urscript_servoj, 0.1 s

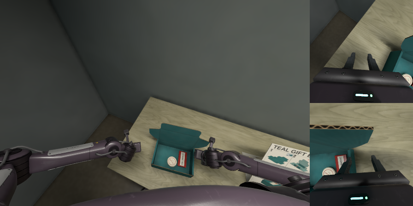R joints -8 66 -48 111 -14 -50 105, 318 -315 98, 33 -14 -93, -38 -92 0, 61. L joints 46 38 -97 102 -28 -60 122, 414 96 124, 46 1 -89, 2 -100 0, 38. Torso joints 935. Base. Camera 131 -11 862, 63 -7 -77, -11 -99 0
servoj([-0.1407, 1.1602, -0.8457, 1.9455, -0.2408, -0.8681, 1.8274]) # right
rq_move(114) # right
servoj([0.8113, 0.6697, -1.6998, 1.7835, -0.4973, -1.0387, 2.1314]) # left
rq_move(167) # left
set_torso([0.935])
set_base([0.000, 0.000, 0.0000])

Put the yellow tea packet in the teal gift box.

servoj([-0.1965, 1.2058, -0.8291, 1.8823, -0.1426, -0.8273, 1.8878]) # right
rq_move(107) # right
servoj([0.8115, 0.6700, -1.7009, 1.7839, -0.4962, -1.0389, 2.1312]) # left
set_base([0.000, 0.000, 0.0001])
